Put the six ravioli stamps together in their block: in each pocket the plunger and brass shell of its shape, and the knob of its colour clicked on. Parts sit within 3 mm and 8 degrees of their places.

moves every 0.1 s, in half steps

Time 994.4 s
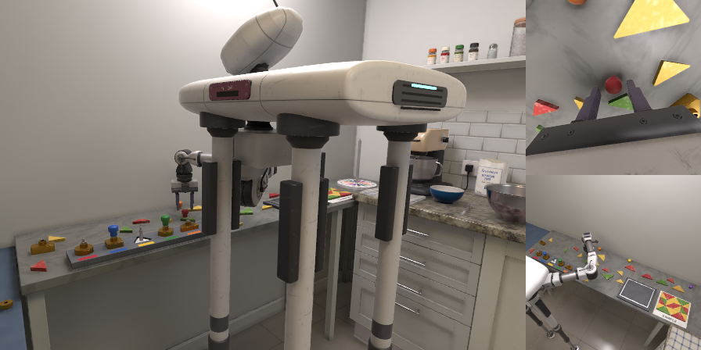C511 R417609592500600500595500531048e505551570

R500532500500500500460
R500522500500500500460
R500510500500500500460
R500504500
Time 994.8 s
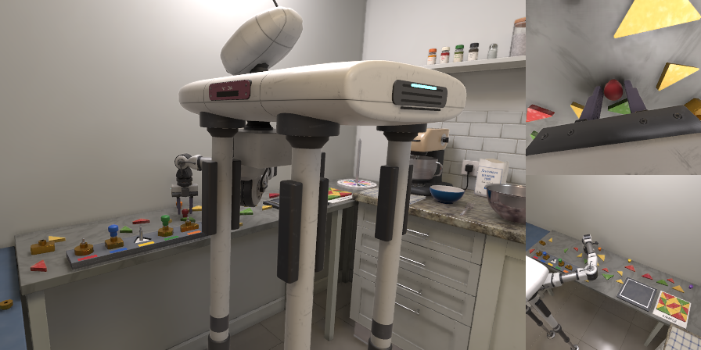C511 R417613592500600500595500531032e505553570

R500500500500502500461
hold
R500500500500500500500
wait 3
R499480497
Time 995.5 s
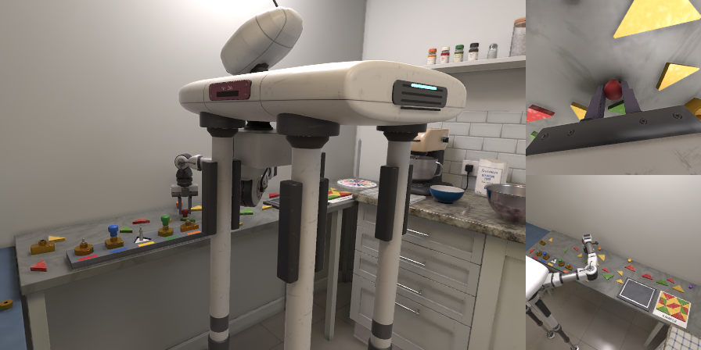C511 R417613592500600500595500531028e505553570

R495460490
R482442465
R469440437e476474502
R457448414e467476504
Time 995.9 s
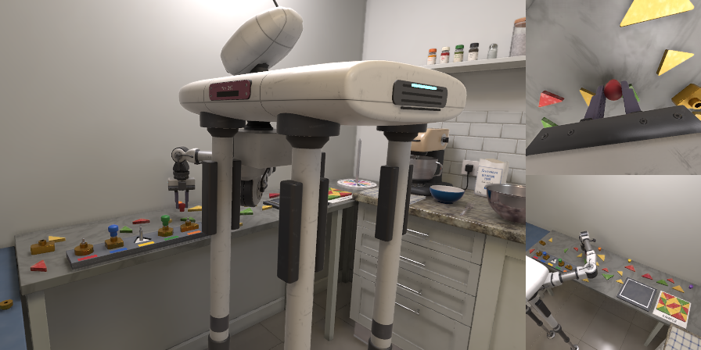C511 R414603586500600500595500531028e503548570

R452464404e463482504
R450474397e452486505
R450480397e448486504
R448480396
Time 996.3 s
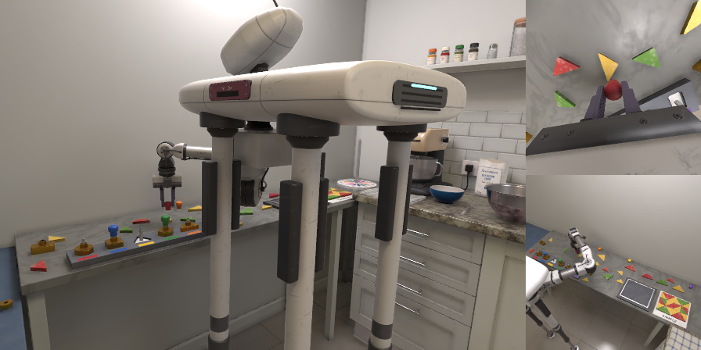C511 R404597566500600501595500531028e494545571

R448480396
R448482396
R450482397
R448480396
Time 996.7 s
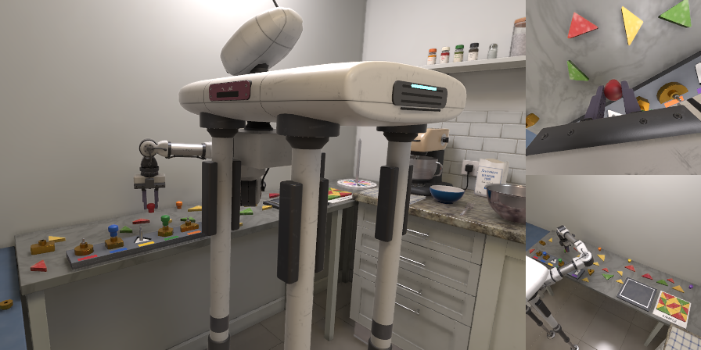C511 R395594548500600501595500531028e480541570

R448480396
R448480396498500499500
R450480399
R448480398
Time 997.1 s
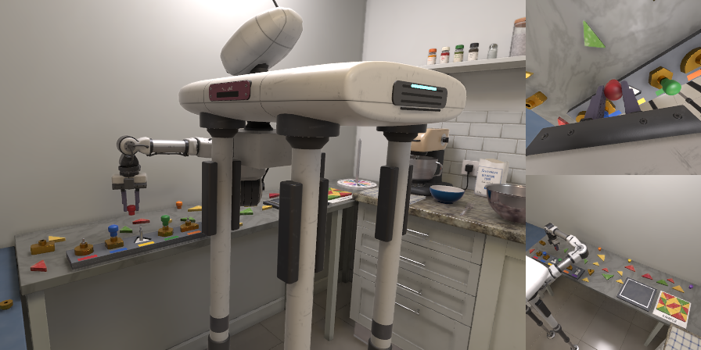C511 R384589524500600500595500531028e463537567

R448482396
R448482396
R450482397
R448488396
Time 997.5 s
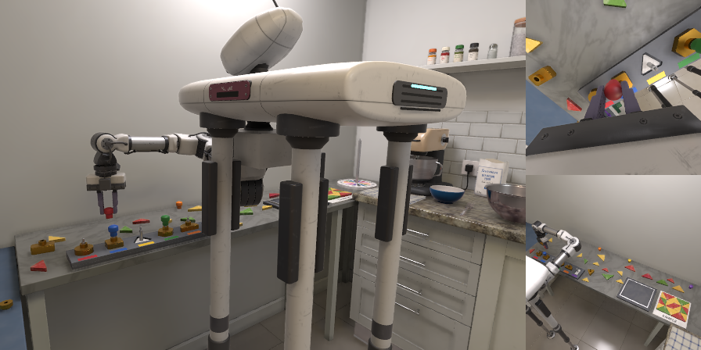C511 R373585504500600500595499531028e445533558

R450498399
R458520416
R470538439
R484544467
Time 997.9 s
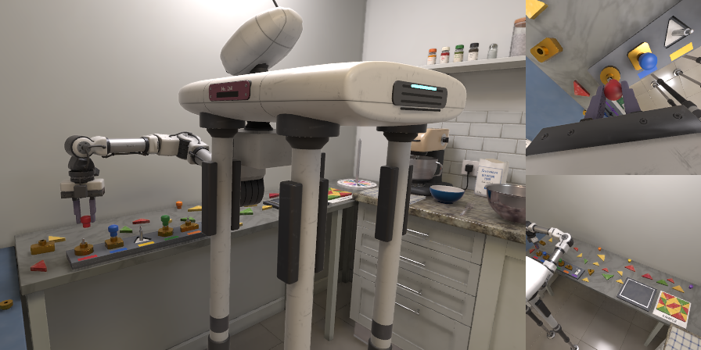C511 R365588487500600500595500531028e430533548

R494538487
R499524497
R499512502
hold
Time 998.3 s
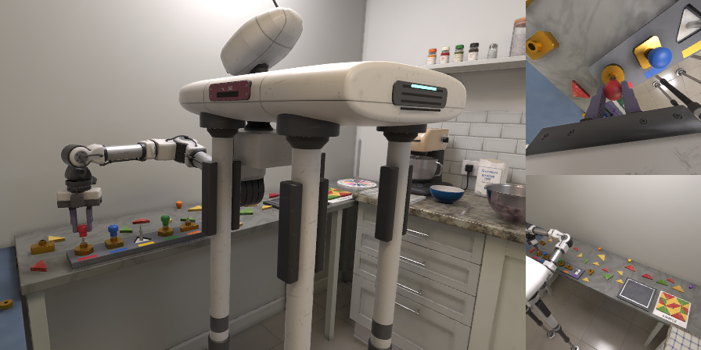C511 R364594485500600500595500531028e429536548

hold
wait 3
R501504498
R499508497
R499512497
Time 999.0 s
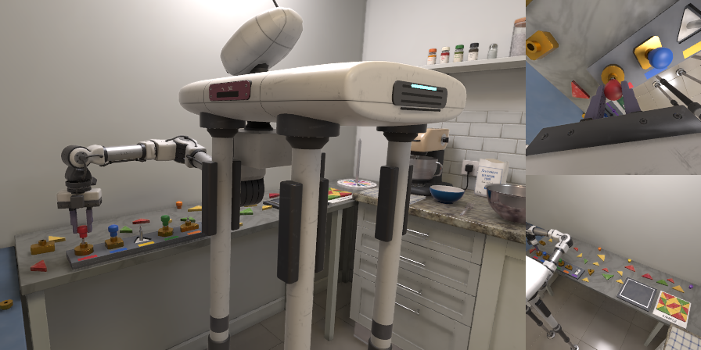C511 R364594485500600500595500531028e429536548

R498514499
R500518500
R500520500
R499514502
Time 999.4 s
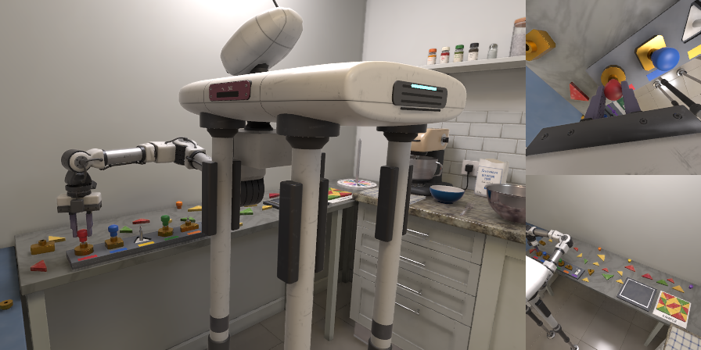C511 R364598485500600500595500531028e428538548

hold
hold
R500516500
R500526500
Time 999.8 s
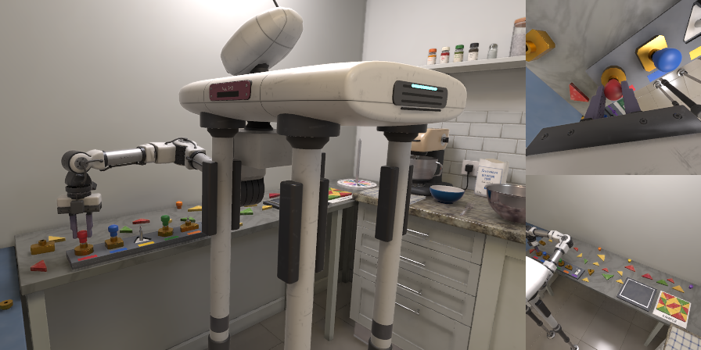C511 R364598485500600500595500531028e428538548

R500534500
R500542500
hold
hold
R499522502
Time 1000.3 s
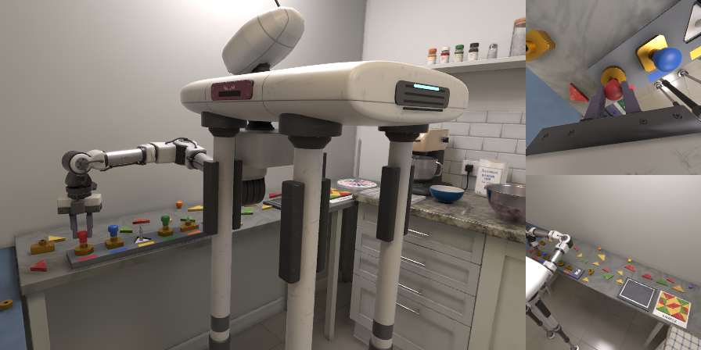C511 R364598485499600501595501531029e428538548

R499506502499500497519
R499502502
hold
R500502500
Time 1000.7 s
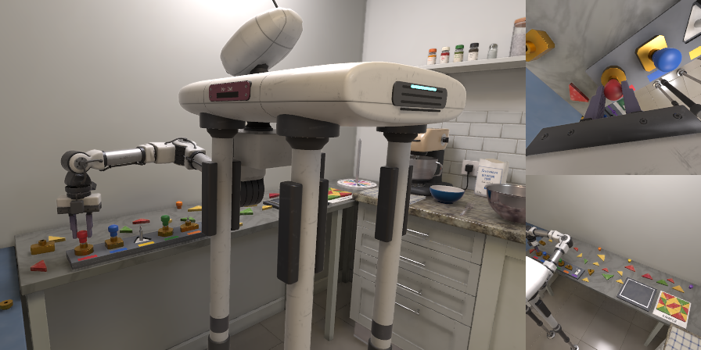C511 R363598485500600500595500531030e428538548

hold
hold
R502496501
R502480501
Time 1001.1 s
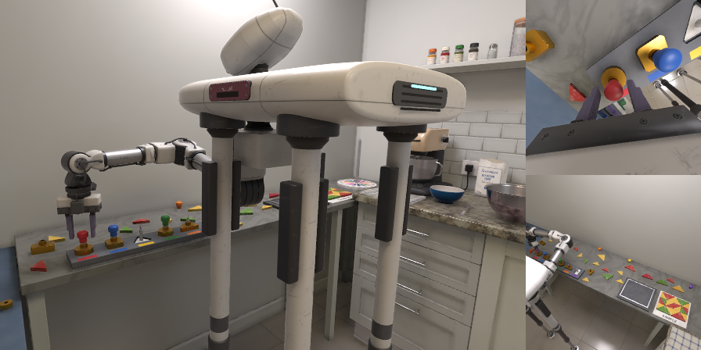C511 R363598485500600500595500531048e428538548

R499460502
R491444503
R477440507500500500490
R449464514
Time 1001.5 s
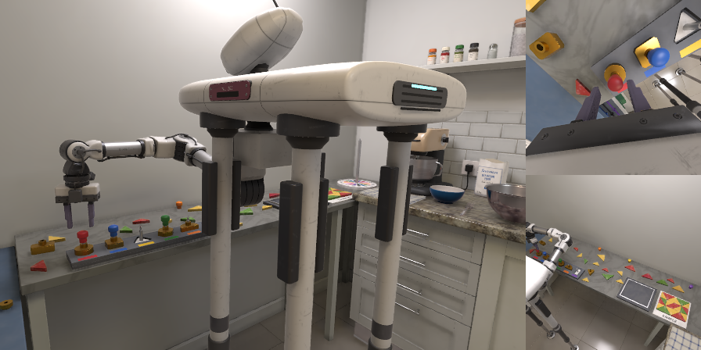C511 R362589486500600500595500531048e428534547

R423494523
R406528528
R402544528
R402552528
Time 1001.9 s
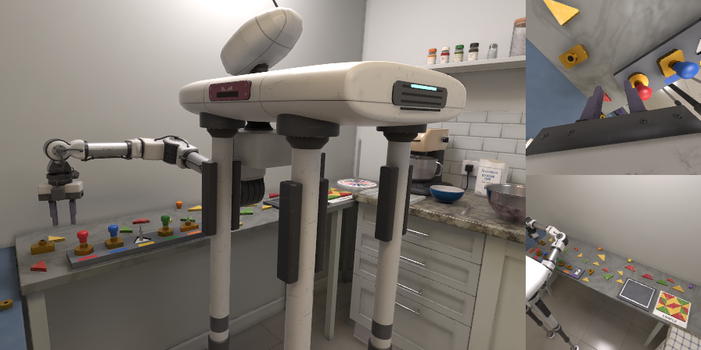C511 R345591491501600500595499531038e420537540

R404554529
R413554528
R425550523
R446540516
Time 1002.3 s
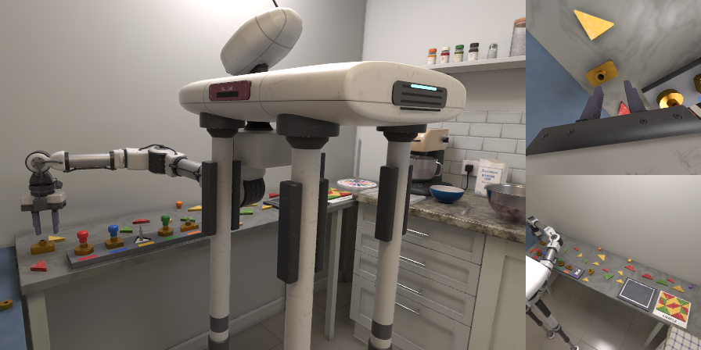C511 R328601496501600500595499531038e411544529

R465528509
R484516505
hold
hold
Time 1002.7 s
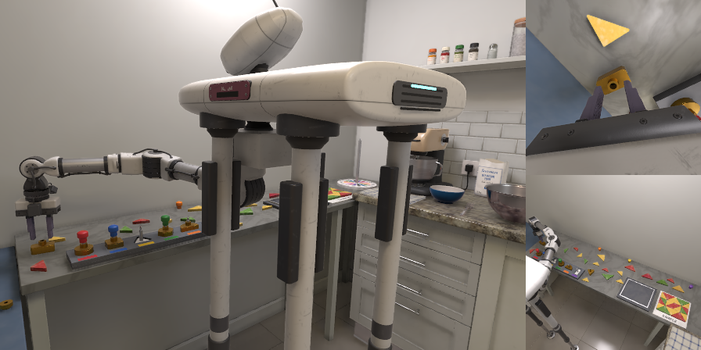C511 R323605497500600500595500531038e409547526

hold
hold
R500508500
R500516500
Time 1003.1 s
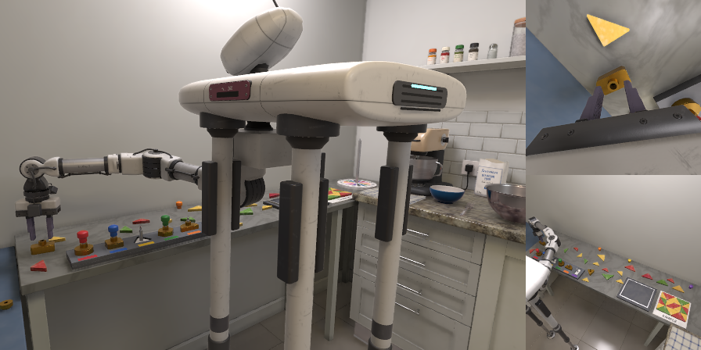C511 R323606497500600500595500531038e409547526

R501522498
R499518497500500500462
R500514500
R500508500
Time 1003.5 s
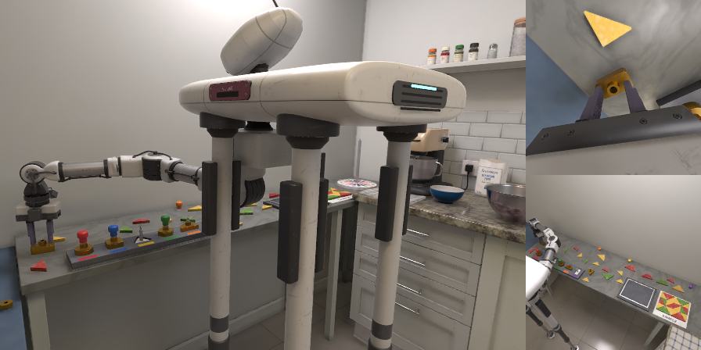C511 R323609497500600500595500531038e409549526

hold
hold
hold
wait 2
R502480501
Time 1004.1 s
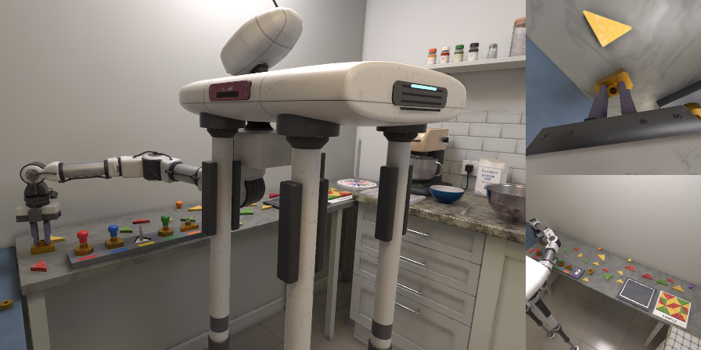C511 R323609497500600500595500531020e409549526

R505458504
R527434513500506500500
R555430525500514500500
R582440538500524500500
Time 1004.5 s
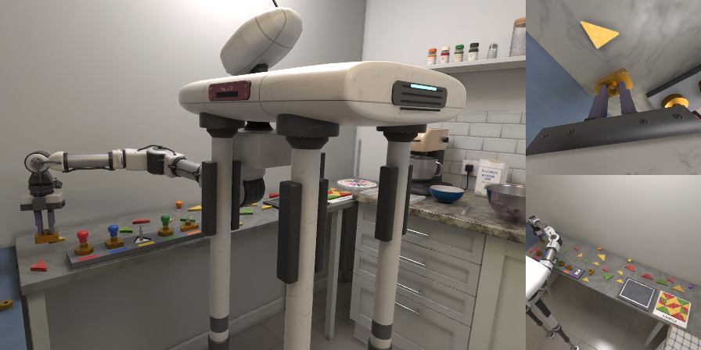C511 R328599499500600501596500527020e413543531

R597458543498530499500
R604472548498532499500
R606478548499534497500
R608482549501534498500
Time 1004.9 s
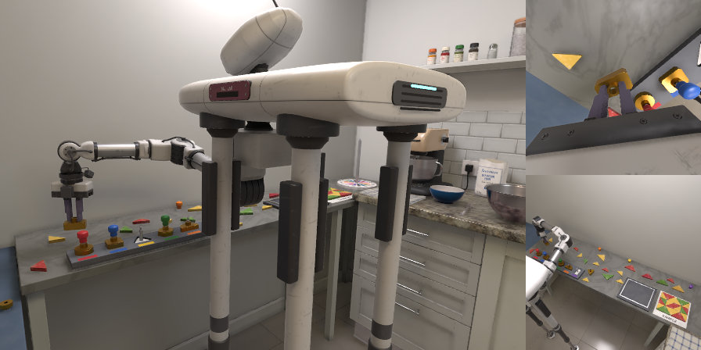C511 R345593507499600500600501509020e429537548

R608482549501534498500
R609482547500534500500e604488562
R608482549498534499500e604490554
R608482549498534499500
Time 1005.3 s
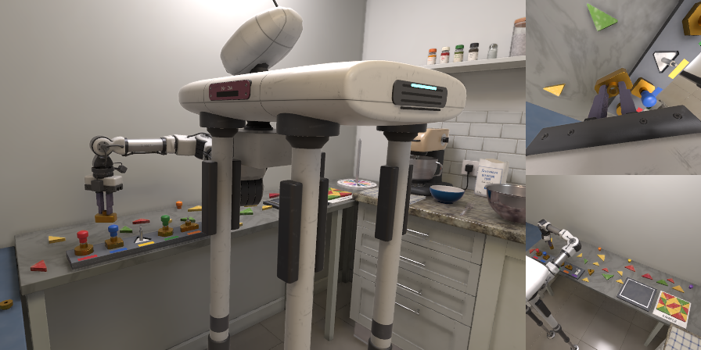C511 R367589517499600500599501485020e449534561

R608480549501534498500
R609482547501534498500
R608482549501534498500
R608482549498536499500
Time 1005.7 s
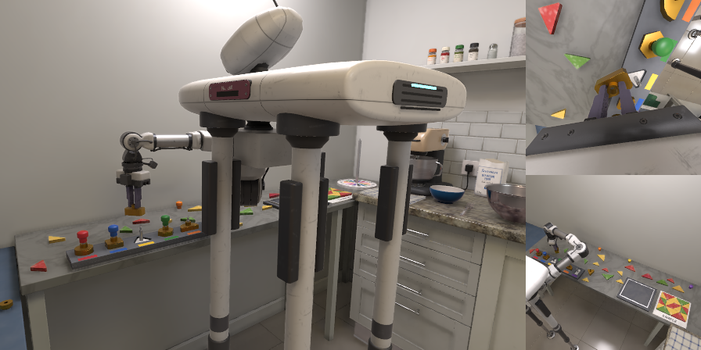C511 R391585527500600500592500460020e472530567

R608482549500536500500
R608482549500534500500
R608482549501534498500
R608482549499534497500
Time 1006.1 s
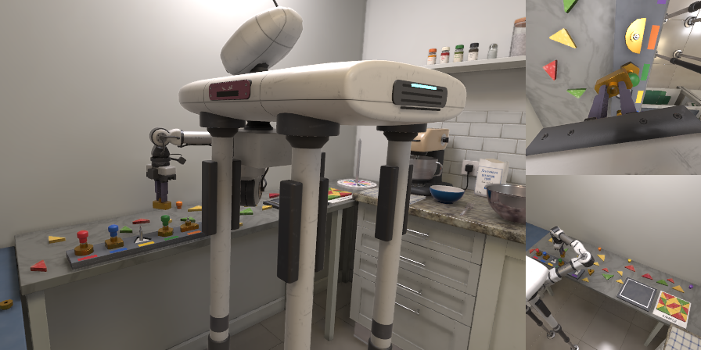C511 R410582536499600501582501442020e497528567

R608482549498534499500
R608482549500534500500
R608484549500534500500
R605496546501534498500
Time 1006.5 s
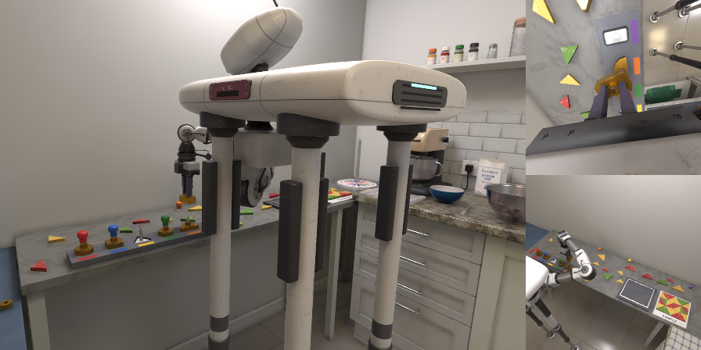C511 R434578547499600500564500423020e523529560

R597512543501532498500
R571538532500530500500
R544554521500526500500
R518554508500518500500
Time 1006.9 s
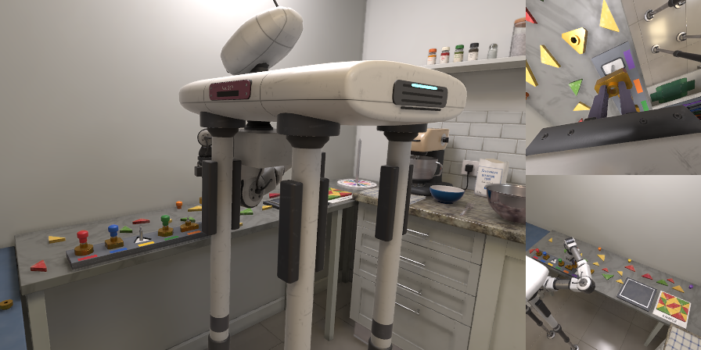C511 R449585553500600500546500411020e539534552

R505540504500510500500
R498522499500504500500
R498510499
hold
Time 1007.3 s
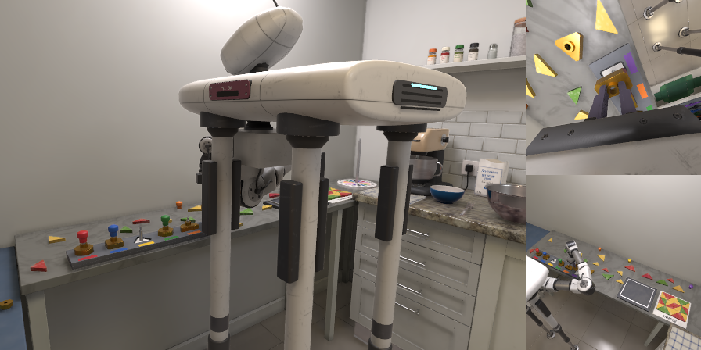C511 R450590554500600500542500409020e540536552

R500500500
hold
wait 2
R500516500
R500532500
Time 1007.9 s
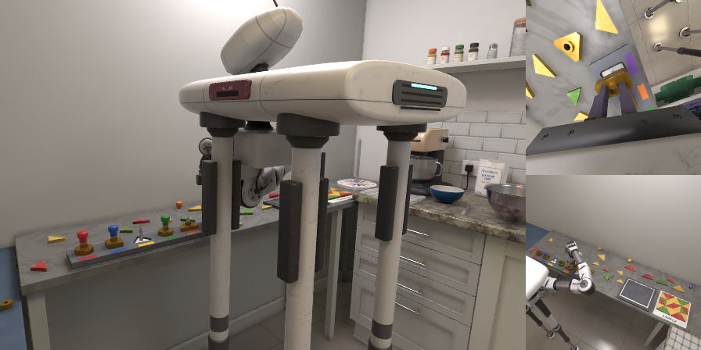C511 R450593554500600500542500409020e540537552

R499546497
R498548499
R500544500
R500536500
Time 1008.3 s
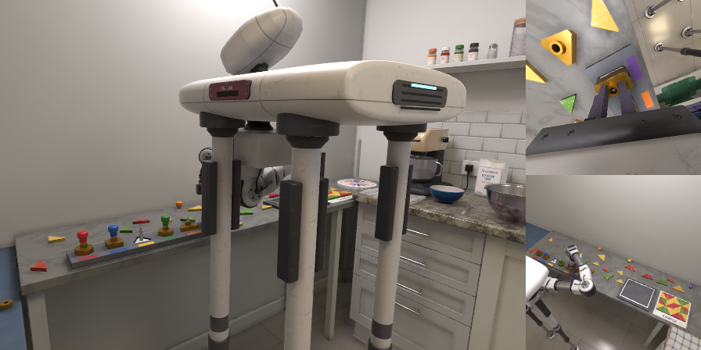C511 R449602554500600500542500409020e540541554

R500528500
R500522500
R500514500
hold
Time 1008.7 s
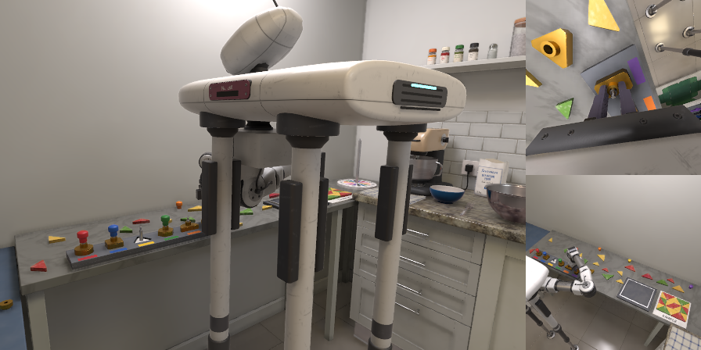C511 R450606554500600500542500409020e540543554

hold
R500500500500500500518
hold
hold
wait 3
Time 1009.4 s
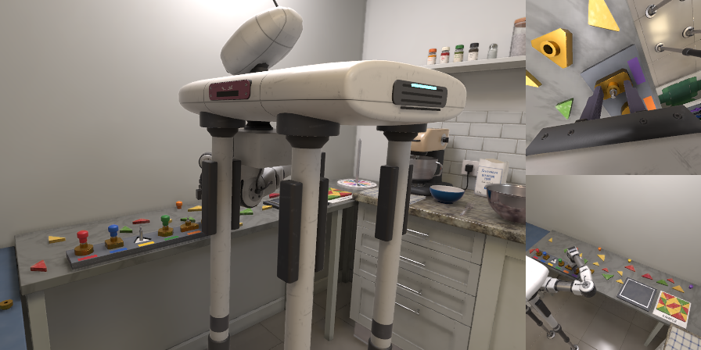C511 R449606554500600500542500409038e540543554

R500498500
R500480500
R500460500
R500436500
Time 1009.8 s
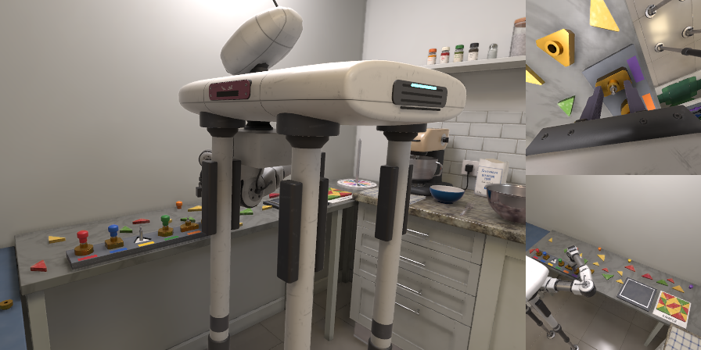C511 R449603554500600500542500409038e540542554

R503426499
R500434500
R500456500
R500480500
